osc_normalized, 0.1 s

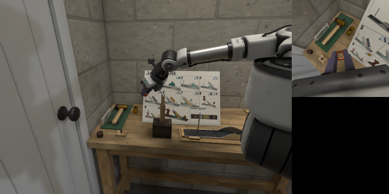R 791 -123 1021, 64 8 -76, 13 -99 0, 18. Base. Camera 208 273 1294, 76 -52 -39, -57 -82 -1

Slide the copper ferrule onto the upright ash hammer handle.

[-0.052, -0.009, 0.032, -0.002, 0.001, 0.117, 0.99, 0.000, 0.000, 0.000]
